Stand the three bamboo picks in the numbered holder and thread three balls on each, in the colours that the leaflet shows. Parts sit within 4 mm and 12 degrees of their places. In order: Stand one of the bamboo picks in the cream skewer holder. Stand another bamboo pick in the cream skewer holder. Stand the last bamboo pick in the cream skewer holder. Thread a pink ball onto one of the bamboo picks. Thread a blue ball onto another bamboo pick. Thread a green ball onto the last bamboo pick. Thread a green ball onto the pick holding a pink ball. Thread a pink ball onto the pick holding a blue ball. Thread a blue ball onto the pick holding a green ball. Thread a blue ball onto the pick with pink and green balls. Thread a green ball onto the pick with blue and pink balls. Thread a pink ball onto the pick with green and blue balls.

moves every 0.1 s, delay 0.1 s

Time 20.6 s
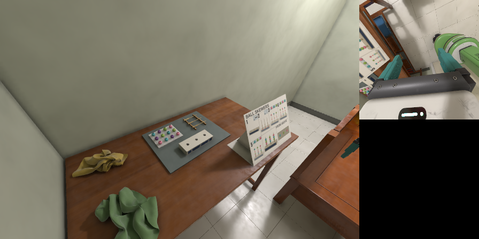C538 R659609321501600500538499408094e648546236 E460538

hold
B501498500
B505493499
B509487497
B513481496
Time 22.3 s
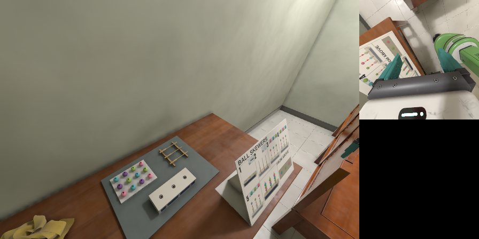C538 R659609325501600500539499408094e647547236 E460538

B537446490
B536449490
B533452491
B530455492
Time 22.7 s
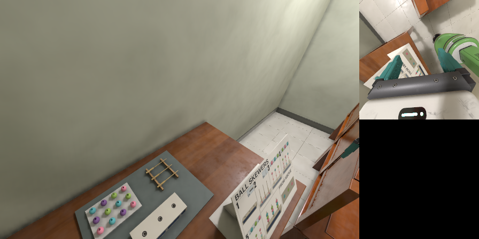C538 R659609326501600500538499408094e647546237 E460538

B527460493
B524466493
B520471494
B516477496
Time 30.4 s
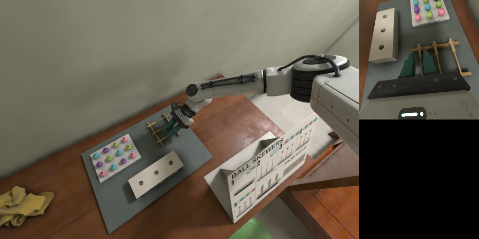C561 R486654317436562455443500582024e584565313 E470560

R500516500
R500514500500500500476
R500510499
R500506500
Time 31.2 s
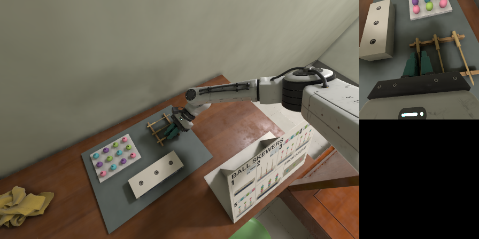C561 R486662317435561455443500582011e581571310 E470560

hold
hold
hold
R500489499503498501500
R500478498506495503500e509482507
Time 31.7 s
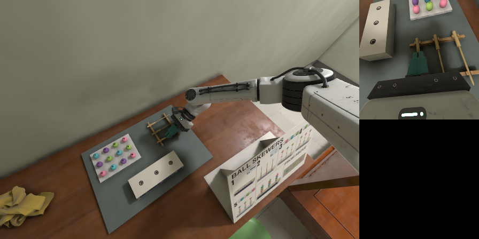C561 R486662317435561455443500582002e581571310 E470560

R498473494512490506500e511479507
R496474490516485509500e510482505
R496478487518482511500e509486503
R496482487519482511500e508489502
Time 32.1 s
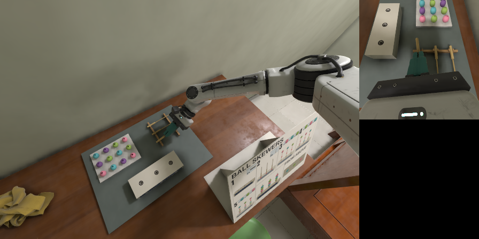C561 R485652314436563456433482572002e586564313 E470560

R495484486519482511500
R495485486518482510500
R495487486518482510500
R495487486518482510500
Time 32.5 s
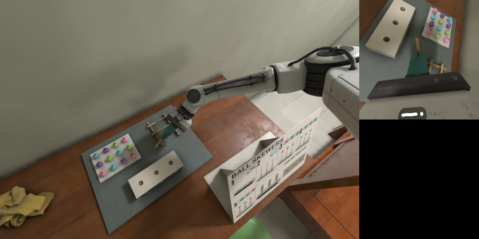C561 R483645309438565457422455543002e588559313 E470560

R494488485518482510500e501490503
R494489485518482510500e499489504
R494489485518481510500
R494489484518481510500
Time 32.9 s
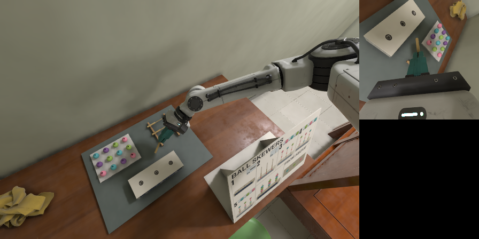C561 R481640303440568458423436507002e589555315 E470560

R494490484518481510500
R494491484517481509500
R493492484517480509500e493492505
R493492484517480509500e492492505
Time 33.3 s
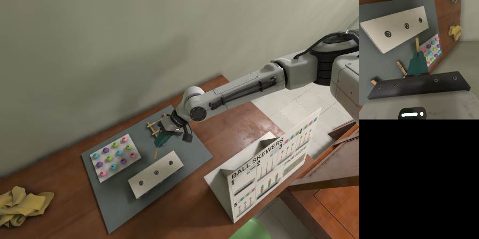C561 R478636296441570460437429469002e588552316 E470560

R493493484517480509500e493495504
R493493484517480510500e493497503
R493493484517480510500e492497503
R493494484517480509500e491498503
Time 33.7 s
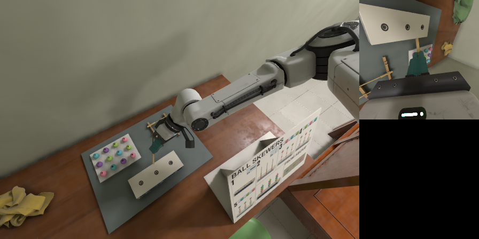C561 R475633289443572461461434436002e584550318 E470560

R492496484517480509500e490500503
R492496483516480509500
R492496483516480508500
R492498483516479508500
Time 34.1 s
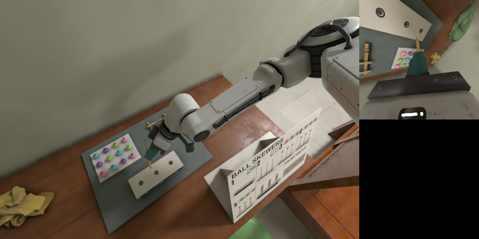C561 R472631282445574462492450414002e580549319 E470560

R491499483516479509500
R491500483516479509500
R491503481516479508500
R490507480516479508500
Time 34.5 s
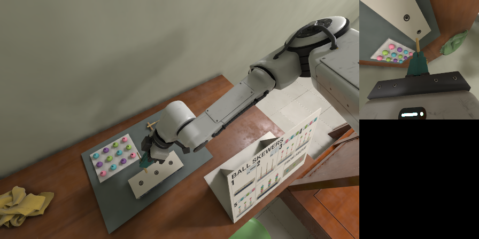C561 R468630275447577463525473407002e574550320 E470560

R490512480514481507500
R490517481512483506500
R493519485508489504500
R495517490504494502500
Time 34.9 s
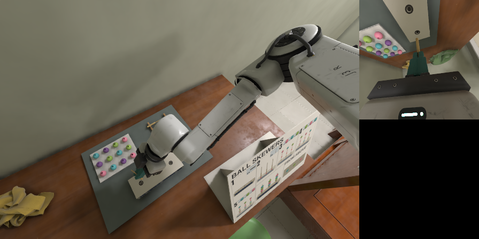C561 R464635267449579465552496415002e565555320 E470560

R498511496
hold
hold
hold
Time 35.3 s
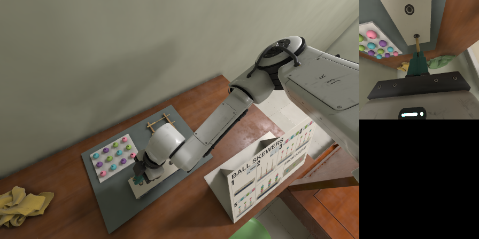C561 R463640264450579465557500418002e562559319 E470560

R500502499
R499506499501500501500
R499508499
R500508500
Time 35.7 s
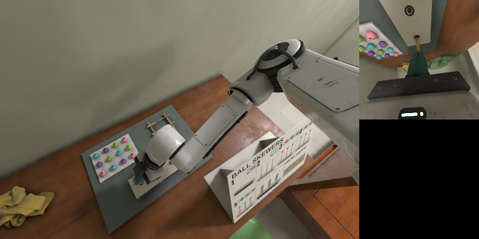C561 R463642264449579466557501418002e563560318 E470560

R501510500
R501512500
R500513500
R500511500
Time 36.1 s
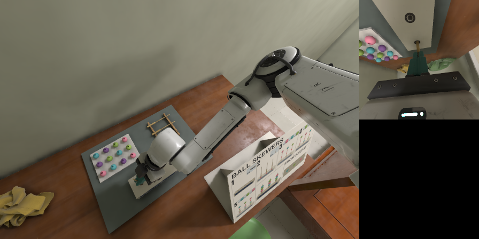C561 R463647264449579466557501418002e563564317 E470560

R500507500
R500504500
R500502500
hold
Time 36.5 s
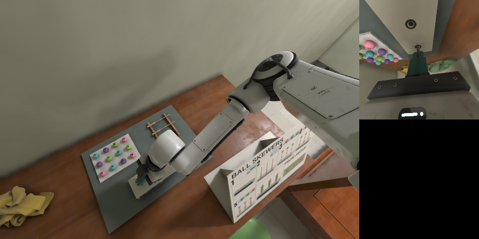C561 R463650264449579466557501418002e563566316 E470560

hold
R500500500500500500522
hold
hold
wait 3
